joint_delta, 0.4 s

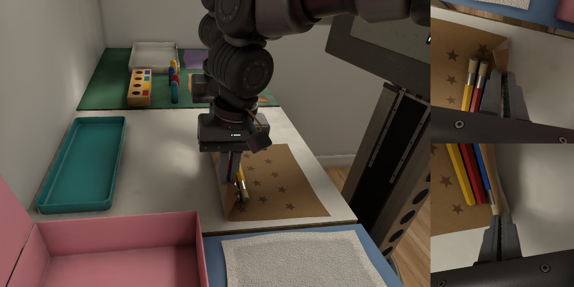R joints 101 13 -111 106 -69 5 -71, 478 -99 82, 0 0 -100, 96 -29 0, 2. L joints 101 6 -113 90 -68 10 67, 529 63 82, 0 0 -100, 96 -29 1, 5. Torso joints 680. Base. Camera 741 424 441, -37 -73 -57, -91 42 6

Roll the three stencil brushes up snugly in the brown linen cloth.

R474470491588513442610498 L473539506635503427587495 T497 B500500500
